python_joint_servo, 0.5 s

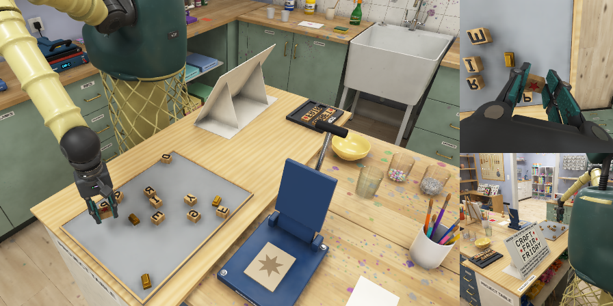R joints 142 52 -8 95 128 42 20, 633 -674 86, 0 0 -100, -37 -93 0, 33. Torso joints 756. Base. Camera 1295 -906 770, -51 60 -62, 76 65 0
arm.servo_j([2.477, 0.911, -0.142, 1.658, 2.242, 0.736, 0.349])
arm.gripper.move(0.033)
torso.move(0.756)
base.move(0.000, 0.000, 0.000)

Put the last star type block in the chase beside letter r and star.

arm.servo_j([2.461, 0.844, -0.083, 1.748, 2.207, 0.721, 0.352])
arm.gripper.move(0.024)
